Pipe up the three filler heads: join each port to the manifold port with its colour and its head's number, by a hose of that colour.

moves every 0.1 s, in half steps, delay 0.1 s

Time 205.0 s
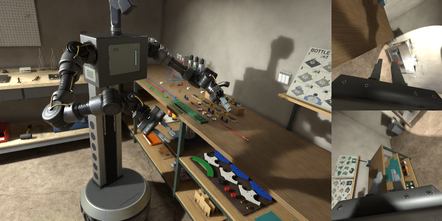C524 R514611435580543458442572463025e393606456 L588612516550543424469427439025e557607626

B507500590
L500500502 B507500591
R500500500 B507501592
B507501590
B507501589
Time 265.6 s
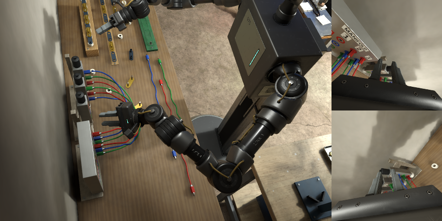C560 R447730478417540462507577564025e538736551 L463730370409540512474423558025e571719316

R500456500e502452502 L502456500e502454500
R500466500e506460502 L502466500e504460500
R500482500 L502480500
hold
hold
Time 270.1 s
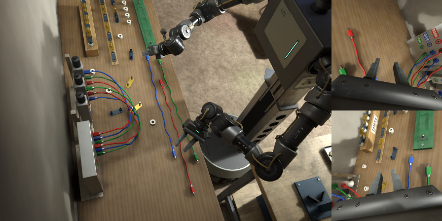C560 R504784498440572536577538552025e578745544 L547785364448567447415460533038e624741333

R577578541516530474500 L586580514497478468500
R577576537516528474500 L584576514497478468500
R573574535514528476500 L580572513497478470500
R558558527510522480500 L564558511498482476500
R540538519508516486500 L546540507498488484500
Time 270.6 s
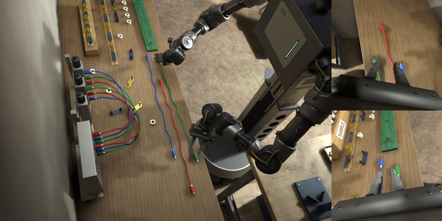C560 R521802507466576555592516535025e586753538 L566802367477575439403484517038e632754344

R522520510 L524520504498494490500
hold
hold
hold
R494518510504502490500 L496518490500498492500
R490538520506502480500 L494538482498498482500
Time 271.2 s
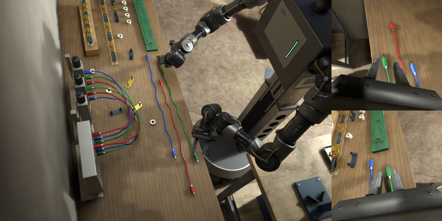C560 R525806509472576559595511531025e588755537 L571806368484576437401490514038e634757348

R490550518506502480500 L494550482498498482500
R494546508 L496546490
R498530502 L498530496500500496500
R502512500500500500500
hold
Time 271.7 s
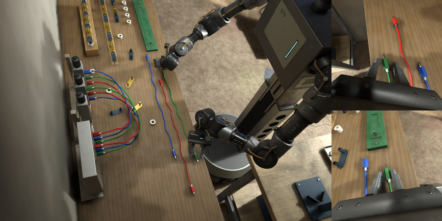C560 R523815512481577561595500530025e587756532 L569815365492576436401500513038e633758352

R502500500
hold
R500500500500500500475 L500500500
R500500500
hold
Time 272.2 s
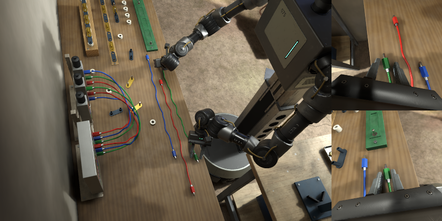C560 R524816512481577561595500530021e587756532 L569816365492577436401500513038e633758352

hold
hold
L500500500500500500462
hold
hold
hold
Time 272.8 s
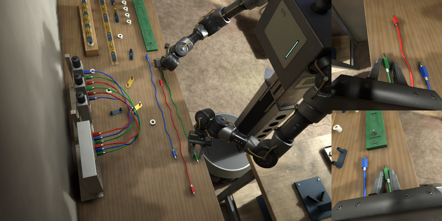C560 R524816512481576562595500530016e587756532 L569816365492577436401500513025e633758352

hold
hold
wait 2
R500470500498500504500 L500472500500500504500
R498438498498500508500 L498440500500500508500
R496408494496498512500e506500522 L494410500502502512500e510494478
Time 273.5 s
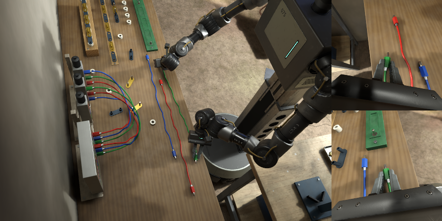C560 R524814511481577561595500530016e587756532 L569814365491577436401499513016e633758352

R490402490494496514500 L488402500502504514500e506492480
R474400482492488518500 L466402499502510520500e494486476
R458406473490480520500 L442406493502514522500
R443418461490472522500 L422418489504520524500
R435428455488470522500 L412428490504524524500
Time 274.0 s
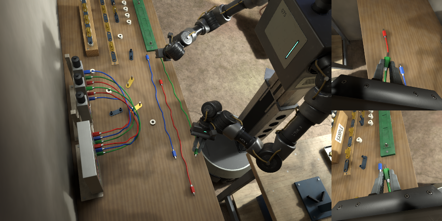C560 R520793508467577555592514536016e587754537 L564793365478576439403486518016e633755346

R433440453488466522500 L410438490504526526500
R435442451486464522500 L410442490504526526500
R441446453486464522500 L416446492504526526500
R447446453486464522500 L420446495504528526500
R453448453488464522500 L428448497504528524500
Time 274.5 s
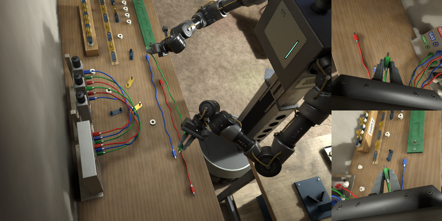C560 R505778497441573535575534556016e580749541 L543778363452571449413467535016e627748339

R459446453488464522500 L432446499506526524500
R465446453486466522500 L438446503506526524500
R471446453486466522500 L444446505506526526500
R475446454486464522500e463432551 L446444507504528526500
R479446454486464522500e461422553 L450446507504526524500
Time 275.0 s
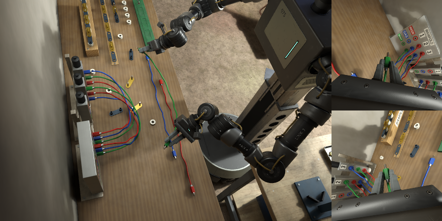C560 R495765486423563509550551570016e574739548 L528766363430561464430449551016e623739331

R481446454486464522500 L452446509504526524500e487434454
R483448454486464520500 L456448509506526524500e493442460
R485450458488466520500 L460450507504526524500e497452468
R489456464490472518500 L466456507504522520500e502472480
R494470478494482512500 L478470504502514512500
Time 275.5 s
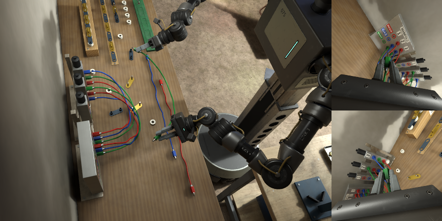C560 R491753476414548481519564574016e567723558 L517754365414547483453436561016e621725321

R496486490 L490486502502506506500
hold
hold
hold
hold
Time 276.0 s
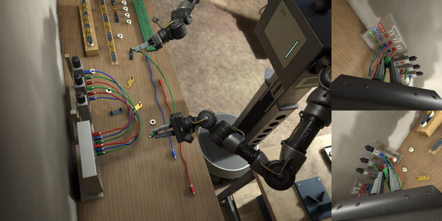C560 R490750473414543473510567574016e566721560 L514750365410542489461433562016e621723319

hold
B504500502
B516500509
B532501519
R492504496500500500500 B547501527
R486510490 L486512490 B555501529
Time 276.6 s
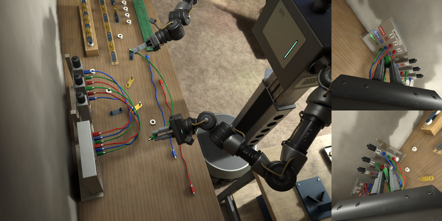C560 R485748467414542470507567574016e558721556 L513748360410541486459433561016e619723317

B555501529
B548501528
B535501521
B519500511
R516488508 L514488508
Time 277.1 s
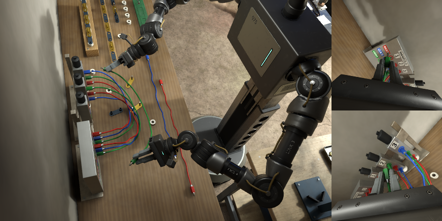C560 R457751441418543462501567574016e524721537 L495751337413543477452433557016e609723306

hold
R506494508
hold
hold
hold
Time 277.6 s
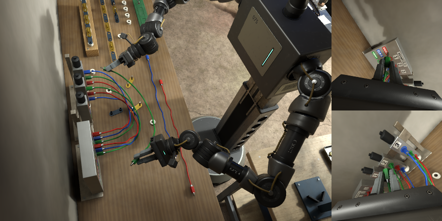C560 R459749441418542461500567574016e523721537 L497749337412542477453433557016e608723305

hold
hold
hold
L500500502
hold
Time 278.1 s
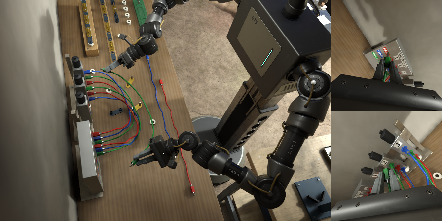C560 R458749440418542461500567574016e523721536 L496750337412542477453433557016e608723305

hold
hold
L502498500
hold
hold
